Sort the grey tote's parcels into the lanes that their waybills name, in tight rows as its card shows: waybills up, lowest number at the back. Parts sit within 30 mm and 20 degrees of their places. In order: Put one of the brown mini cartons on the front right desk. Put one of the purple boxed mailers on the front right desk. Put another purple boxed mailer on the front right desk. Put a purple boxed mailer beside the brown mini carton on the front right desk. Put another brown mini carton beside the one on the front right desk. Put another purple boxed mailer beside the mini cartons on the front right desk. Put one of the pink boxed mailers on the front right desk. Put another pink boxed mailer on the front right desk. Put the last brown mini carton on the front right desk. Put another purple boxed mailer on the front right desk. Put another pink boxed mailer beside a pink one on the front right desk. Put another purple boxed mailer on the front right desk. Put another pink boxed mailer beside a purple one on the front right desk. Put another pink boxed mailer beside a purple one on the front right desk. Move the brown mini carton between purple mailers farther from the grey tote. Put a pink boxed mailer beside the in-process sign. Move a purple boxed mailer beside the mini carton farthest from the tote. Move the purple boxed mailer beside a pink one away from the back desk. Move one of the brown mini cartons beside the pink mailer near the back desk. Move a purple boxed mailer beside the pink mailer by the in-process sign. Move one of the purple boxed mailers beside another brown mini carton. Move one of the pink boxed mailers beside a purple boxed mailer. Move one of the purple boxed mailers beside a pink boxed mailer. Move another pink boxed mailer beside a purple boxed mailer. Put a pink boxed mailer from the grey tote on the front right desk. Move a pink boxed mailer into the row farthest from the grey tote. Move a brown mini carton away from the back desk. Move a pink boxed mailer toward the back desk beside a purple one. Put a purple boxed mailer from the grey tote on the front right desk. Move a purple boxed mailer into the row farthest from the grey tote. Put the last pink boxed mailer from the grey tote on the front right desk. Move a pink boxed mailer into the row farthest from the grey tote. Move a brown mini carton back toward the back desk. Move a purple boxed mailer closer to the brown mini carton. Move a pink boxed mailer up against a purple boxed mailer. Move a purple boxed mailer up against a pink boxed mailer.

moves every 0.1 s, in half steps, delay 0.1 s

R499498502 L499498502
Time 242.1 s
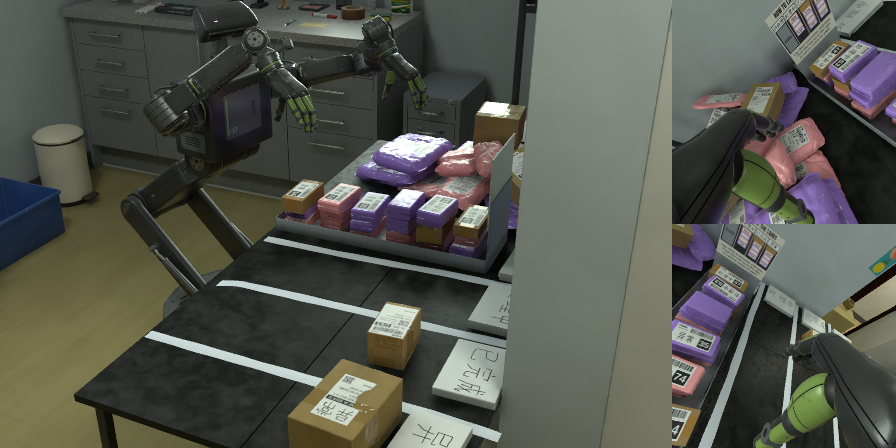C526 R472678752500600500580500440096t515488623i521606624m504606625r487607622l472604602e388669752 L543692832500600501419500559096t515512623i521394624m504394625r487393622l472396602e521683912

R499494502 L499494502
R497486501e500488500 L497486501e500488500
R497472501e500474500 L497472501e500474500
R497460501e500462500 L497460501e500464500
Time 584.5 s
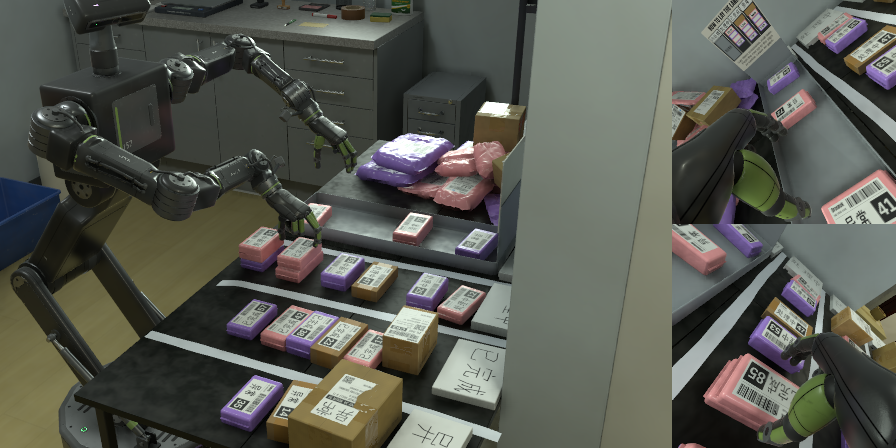C526 R472745719506600497590493457084t515497624i524597625m506597625r490540566l479539560e408689664 L493722783506600497410507543085t515503624i524404626m507403625r490460566l478461560e423658855

hold
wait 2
R497496497 L496498499
L495498496
hold
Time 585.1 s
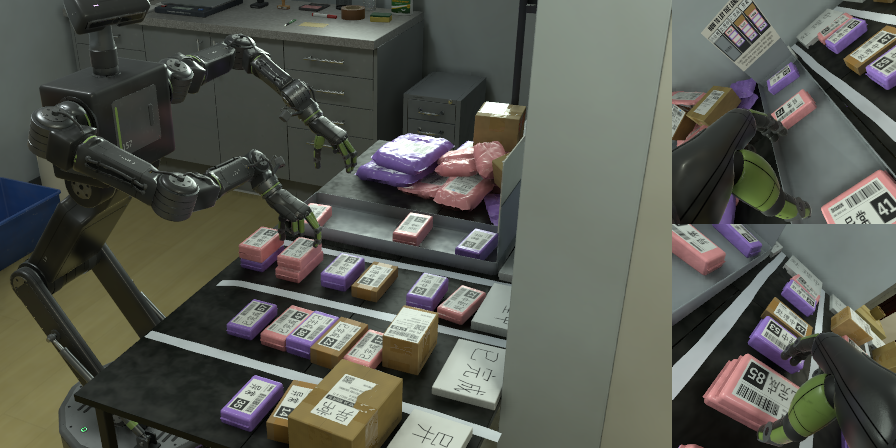C526 R472745719506600497590493457084t515497624i524597625m506597625r490540566l479539560e408689664 L493722783506600497410507543085t515503624i524404626m507403625r490460566l478461560e423658855

hold
hold
R499518497e493522508
R499538497e483542511
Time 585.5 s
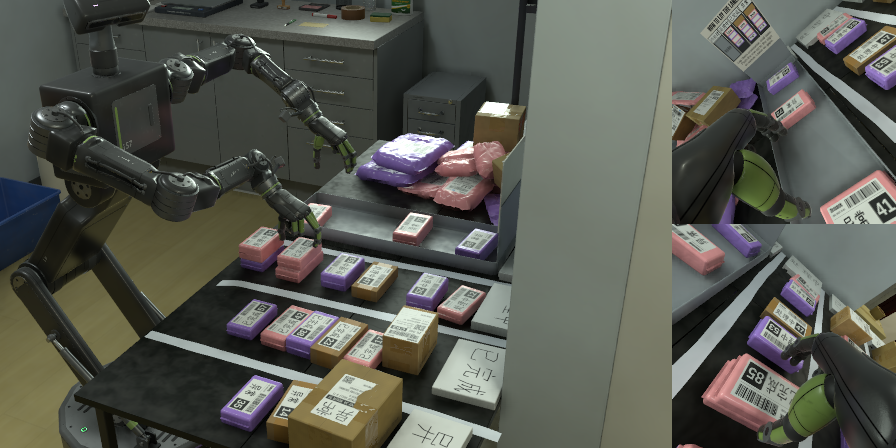C526 R473746719506600497590493457084t515497624i524597625m506597625r490540566l479539560e407690664 L493722782506600497410507543085t515503624i524404626m507403625r490460566l478461560e423658855

R498546499500498500500e480548514
R498540499e480542514
R498522499e488526511
R498506499
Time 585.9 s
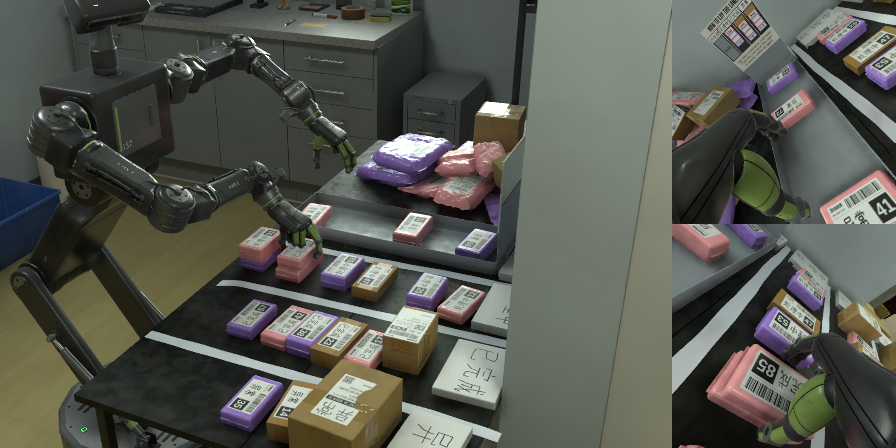C526 R473755719506600497590494458084t515497624i524597625m506597625r490540566l479539560e403699667 L493722782506600497410507543085t515503624i524404626m507403625r490460566l478461560e423658855

hold
hold
Rt500506500i500495500m500495500
hold
Rt500506500m500495500
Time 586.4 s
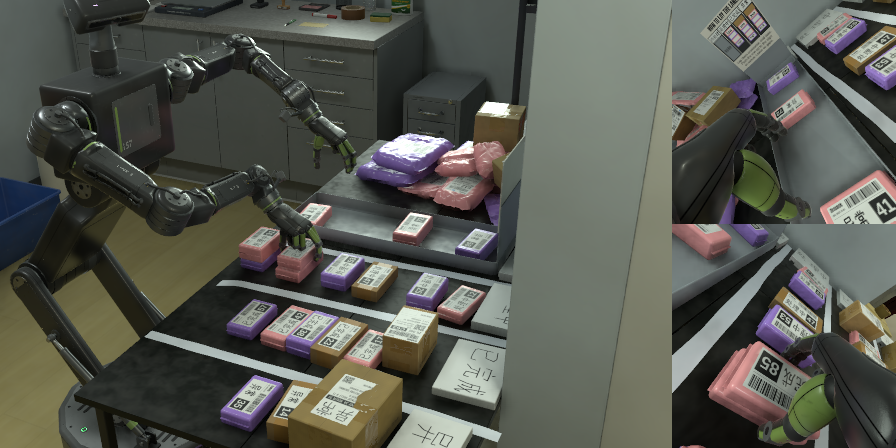C526 R473755719506600497590493458075t515503624i524592625m506593625r490540566l479539560e403699667 L493722782506600497410507543085t515503624i524404626m507403625r490460566l478461560e423658855

Rt500506500i500496500m500495500
Rt500506500i500495500m500495500
Rt500501500m500495500
Ri500495500m500495500
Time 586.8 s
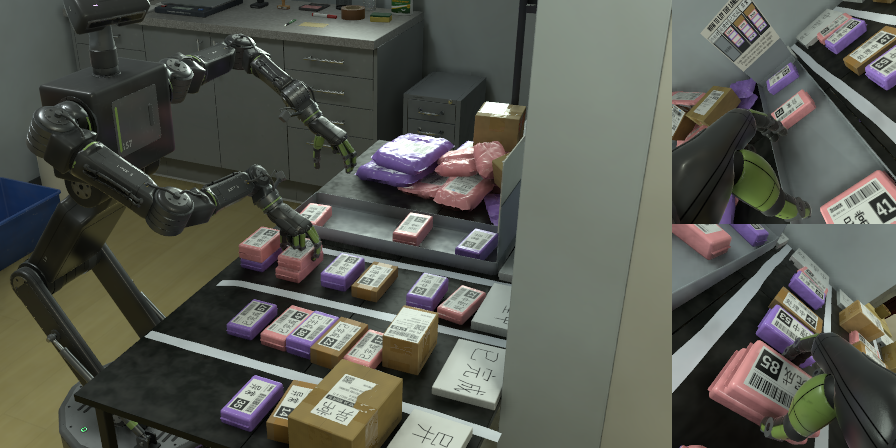C526 R473755719506600497590493458068t515505624i524589625m506588625r490540566l479539560e403699667 L493722782506600497410507543085t515503624i524404626m507403625r490460566l478461560e423658855

Rt501508500i500497500m500497500
Rt501523499i499492500m500492499r500500497l500501498
Rt502535495i499487500m500487498l501500497
Rt502536494i499485499m500485497r500500497l501500497
